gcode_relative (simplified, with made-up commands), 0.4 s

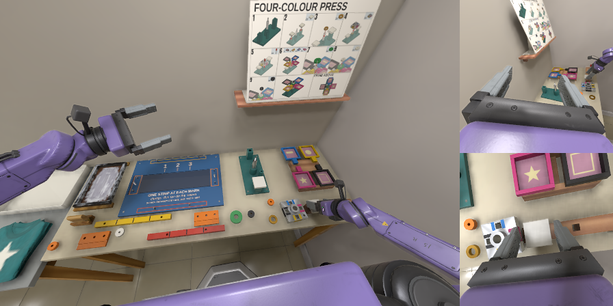R 344 -433 886, 51 -1 -86, -3 -100 0, 69. L 491 133 1274, 44 -90 -7, -83 -37 -42, 94. Base. Head -8 49. Camera 127 -11 1540, 65 -10 -75, -14 -99 0

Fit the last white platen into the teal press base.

T1 G91 G1 X-0.6 Y-0.9 Z-7.5
